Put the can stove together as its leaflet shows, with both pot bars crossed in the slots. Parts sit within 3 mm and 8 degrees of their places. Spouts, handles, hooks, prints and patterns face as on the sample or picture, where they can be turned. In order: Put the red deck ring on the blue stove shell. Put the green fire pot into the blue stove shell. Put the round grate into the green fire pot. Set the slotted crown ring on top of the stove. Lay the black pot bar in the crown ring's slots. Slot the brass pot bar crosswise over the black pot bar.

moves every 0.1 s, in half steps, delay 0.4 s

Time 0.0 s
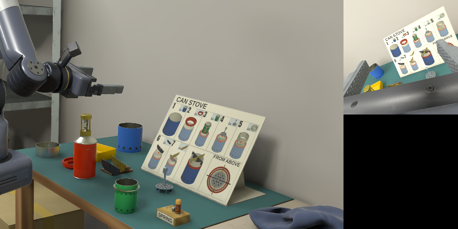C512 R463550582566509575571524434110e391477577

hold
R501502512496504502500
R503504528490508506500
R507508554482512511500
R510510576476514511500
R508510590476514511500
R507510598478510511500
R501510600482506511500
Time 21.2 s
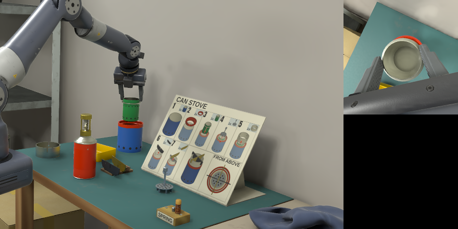C512 R469592741506587550599500487060e420508649

R500524496
R500536498
R500540498
R500540498
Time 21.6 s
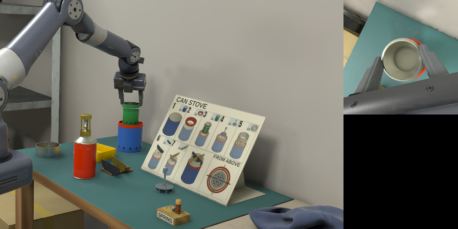C512 R469596742506586550599500487060e421510650

R500540498
R500540498
R498530498
R498514498
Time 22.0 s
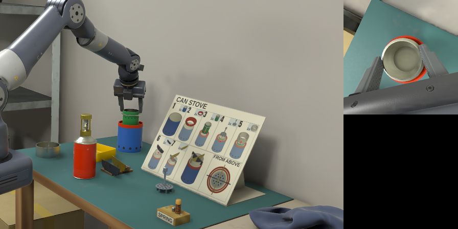C512 R469605742506586550599500487060e422514652

R500504498
hold
hold
R500498498500500500510
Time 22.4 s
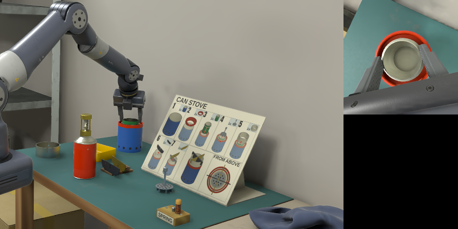C512 R469612742506586550599500487060e424517654

R500498498500500500505
hold
hold
hold
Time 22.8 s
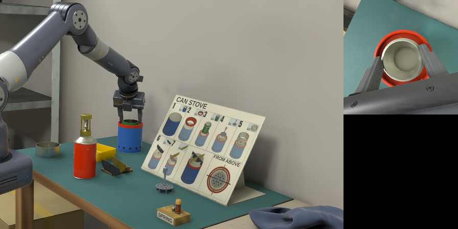C512 R469613742506586550599500487063e424517654

hold
R500480496
R500464490
R502462460
R505472428
R508482408500502500500
R507494400
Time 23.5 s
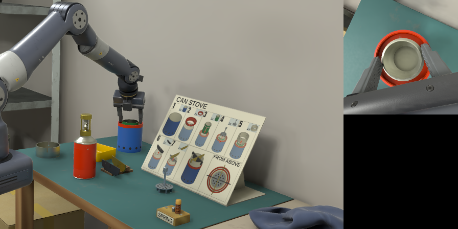C512 R469610742506586550599500487065e423515653

R507500396500502500500
R507504396500502500500
R509504397500502500500
R513506397500504500500
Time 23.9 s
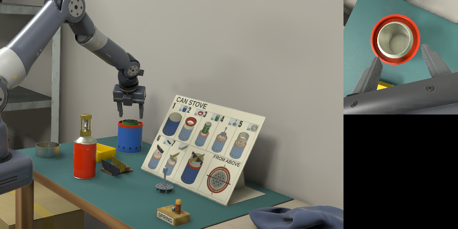C512 R471605726507586550599500486065e422504642

R517506399
R521506399
R525506401500502500500
R529506403
